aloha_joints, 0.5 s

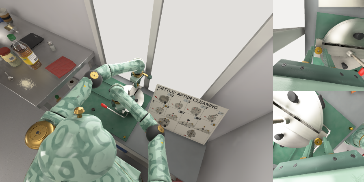R joints 71 -17 -72 69 101 -128 -14, 416 153 118, 0 0 -100, -67 -74 0, 31. L joints 98 10 -113 42 133 -88 140, 641 150 118, 0 0 -100, -99 11 0, 31. Torso joints 308. Base. Camera 120 -118 966, 47 24 -85, 50 -87 2
[1.715, 0.169, -1.977, 0.741, 2.328, -1.542, 2.441, 0.28, 1.231, -0.305, -1.257, 1.198, 1.759, -2.238, -0.243, 0.28, 0.308, 0.000, 0.000, 0.000]

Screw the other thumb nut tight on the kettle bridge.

[1.713, 0.169, -1.975, 0.738, 2.327, -1.543, 2.435, 0.12, 1.233, -0.309, -1.258, 1.193, 1.758, -2.236, -0.241, 0.12, 0.308, 0.000, 0.000, 0.000]
